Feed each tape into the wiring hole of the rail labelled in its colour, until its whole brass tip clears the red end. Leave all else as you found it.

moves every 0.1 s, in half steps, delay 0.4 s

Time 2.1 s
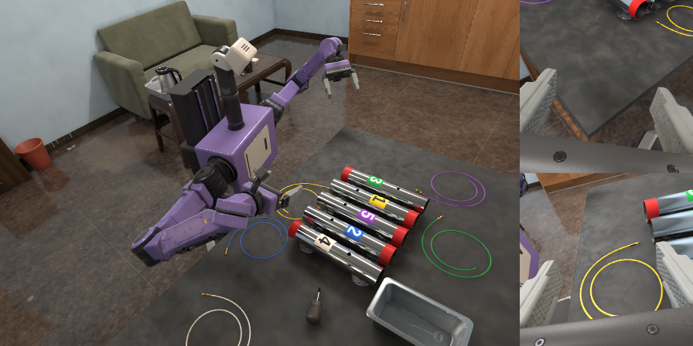C540 R497650412558532575578506437094e397677387 L560647522507548412400505495094e524677623

hold
R500498500 L500498500
R500492500e500492500 L500492500e500492500
R500482500e500482500 L500482500e500482500
R500470500e500470500 L500470500e500470500
R500460500e500458500 L500458500e500458500
R500448500e500450500 L500448500e500448500
R500438500e502442500 L500438500e502440500
R500430500e504440497 L500432500e502436498
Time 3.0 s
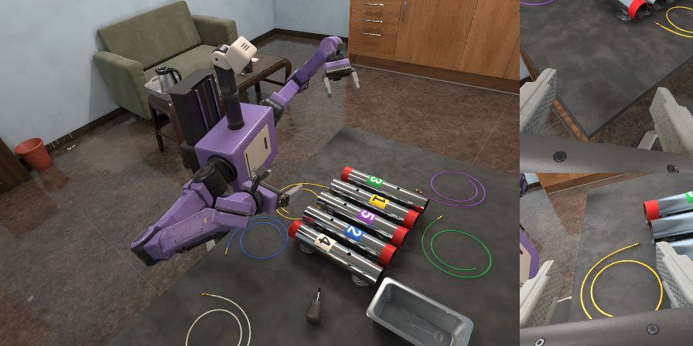C540 R497648412558532575578506437094e397676387 L560645522507548412400505495094e524676623

R500432500e506440497 L500432500e504436497
R500440500e502444500 L500440500e502442500
R500444500e500446500 L500444500e500444500
R500444500e500444500 L500444500e500444500
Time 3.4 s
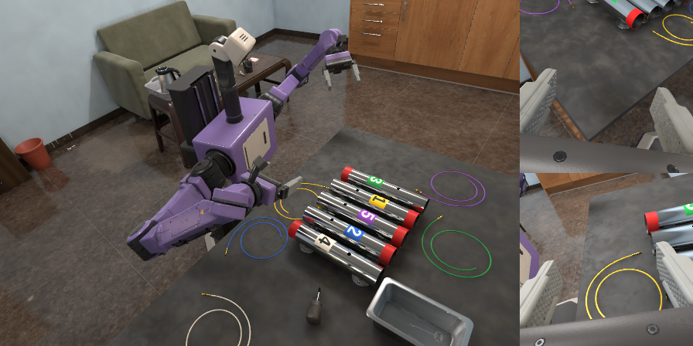C540 R497640412558532575578506437094e397669387 L560637522507548413400505495094e524669623

R500444500e500444500 L500444500e500444500
R500446500e498444500 L500444500e500446500
R500446500e498446500 L500446500e500446500
R500444500e500444500 L500444500e500444500
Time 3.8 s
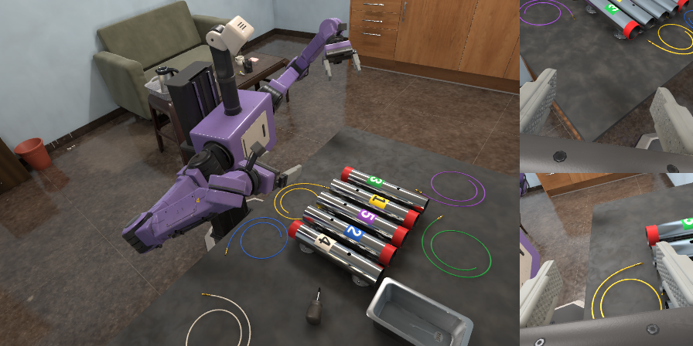C540 R498630412558532575578506437094e398660386 L560628522507548413400505495094e525659623

R500442500e500444500 L500444500e498444500
R500442500e500442500 L500444500e498444500
R500442500e500442500 L500442500e500442500
R500442500e500444500 L500442500e500444500
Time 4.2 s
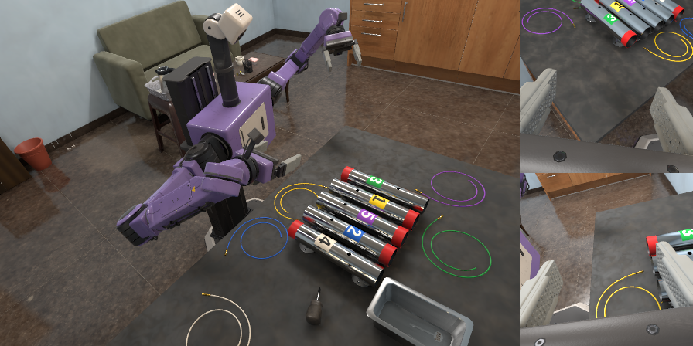C540 R498622412558532575578506437094e398652386 L560619522507548413400505495094e525651623

R500446500e498446500 L498446500e500446500
R498444500e500446500 L498444500e500446500
R500446500e500446500 L500446500e500446500
R500446500e500446500 L500444500e500446500
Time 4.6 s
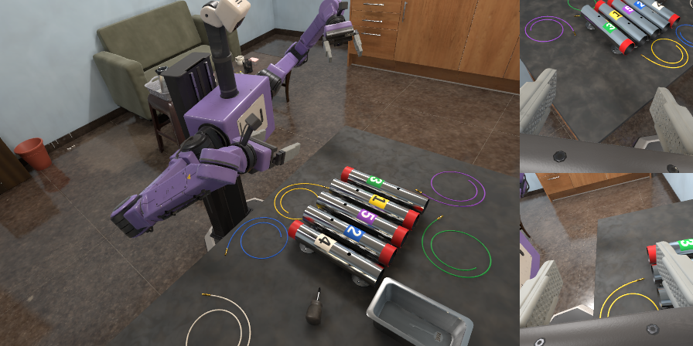C540 R498614412558532575578506437094e398643386 L560611522507548413400505495094e525642623

R500448500e500446500 L500446500e500446500
R500448500e498448500 L500448500e500448500
R500450500e498448500 L500450500e498450500
R500448500e500448500 L500448500e500448500
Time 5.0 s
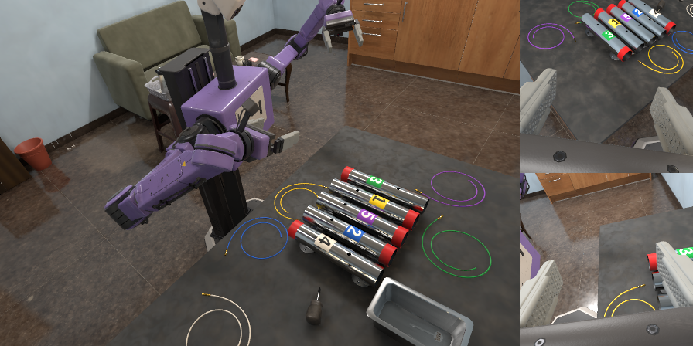C540 R497604412558532575578506437094e398634386 L560602522507548413400505495094e525634623

R500448500e500448500 L500448500e500448500
R500446500e500448500 L500446500e500448500
R500448500e500448500 L500448500e500448500
R500448500e500448500 L500448500e500448500
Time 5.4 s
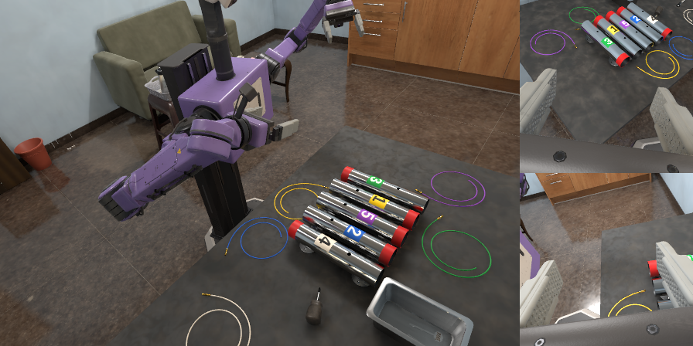C540 R497597412558532575578506437094e398626386 L560594522507548413400505495094e525626623

R500448500e500448500 L500448500e500448500
R500450500e498448500 L500450500e498450500
R498450500e498448500 L500450500e498450500
R498454500e496450503 L500454500e498452502
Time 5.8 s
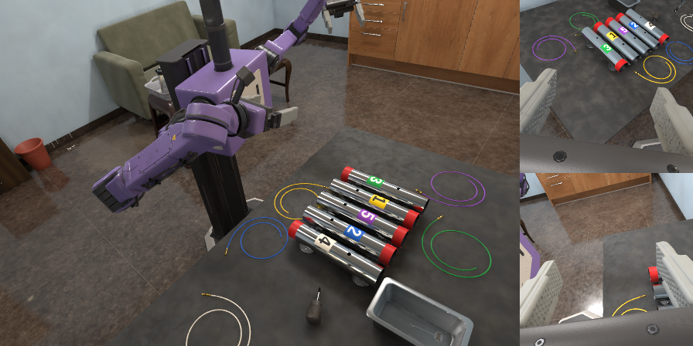C540 R498589412558532575578506437094e398618386 L560586522507548413400505495094e525618623

R500460500e494452503 L500462500e496458503
R500472500e494464503 L500472500e496470503
hold
R500492502
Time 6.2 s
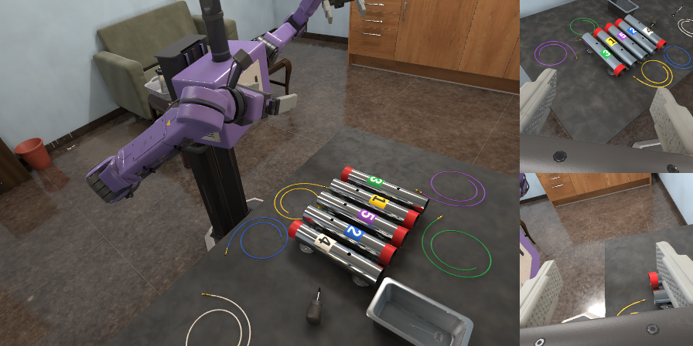C540 R497581412558532575578506437094e398610386 L560578522507548412400506495094e525610623

hold
hold
R500498500
hold
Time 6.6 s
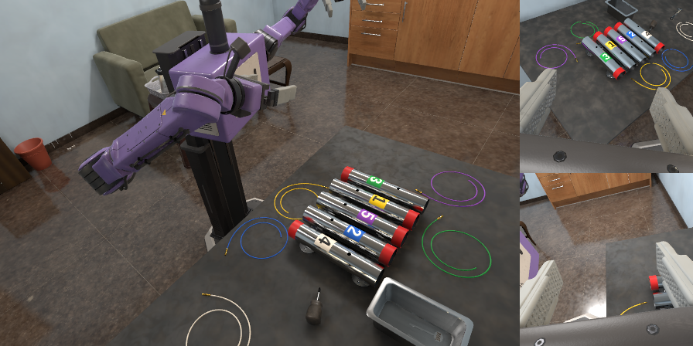C540 R497577412558532575578506437094e397604387 L560574522507548412400506495094e524604623

hold
R501508492496506503500
R498518480493512505500
R497536462487526508500
R496554444482536513500
R494574424477550520500
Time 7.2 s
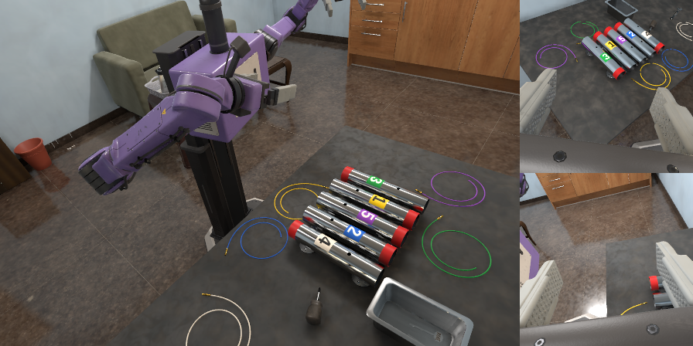C540 R497576412558532575578506437094e397604387 L560574522507548412400505495094e524604623

R491588406473560527500
R487598397471568532500
R484600393474570533500
R484592401478564535500
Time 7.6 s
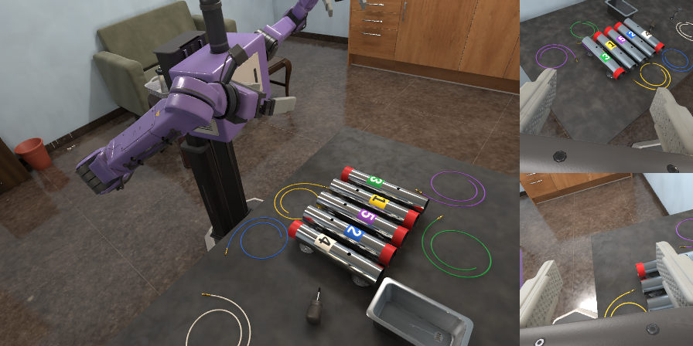C540 R497581407564538567571506430094e394605389 L560574522507548412400505495094e524604623

R486580413483556532500
R488562433488544525500
R491544451491532518500
R493526471494520511500
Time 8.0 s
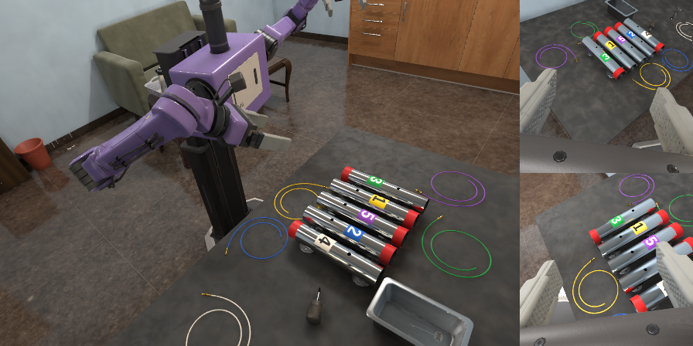C540 R495597391574558533539503408094e386607394 L560574522507548413400505495094e524604623

hold
hold
hold
hold
